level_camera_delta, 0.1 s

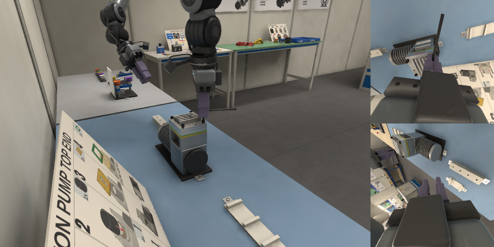R -158 207 880, 53 70 -47, -53 71 47, 20. L 43 242 602, 0 100 0, 4 0 -100, 4. Base. Camera 434, -1 42 91, 100 3 0

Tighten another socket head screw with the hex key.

R500500500 L500501500500558500496 B500500500
